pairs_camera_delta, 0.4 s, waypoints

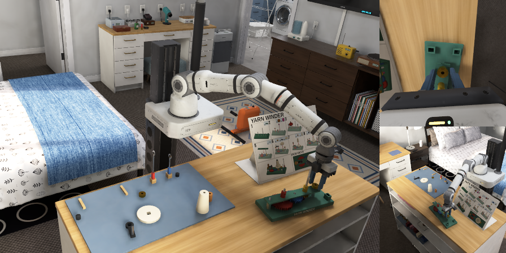R 527 239 1479, -7 88 47, 55 42 -72, 36. Base. Camera 1811, 8 -88 -47

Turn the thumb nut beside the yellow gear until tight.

position x=-6 y=-10 z=-1 rotation rx=-10.3 ry=-1.6 rz=+1.5 | base forward=+0 left=+0 turn_left=+0.0
